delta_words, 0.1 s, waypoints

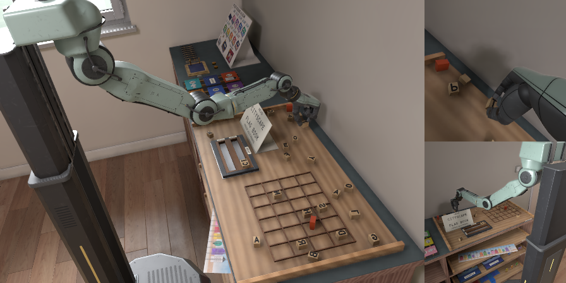R 295 898 1328, 0 100 0, 94 0 33, 12, tips 20 34 149, 21 76 150, 8 54 76, -13 51 68. Base. Camera 1802, -7 58 81, 99 12 0

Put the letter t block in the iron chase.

R left 7 up 20 near 4 tipaway 0 close 12t501511497i502490497m500500500r500500500 B500500500
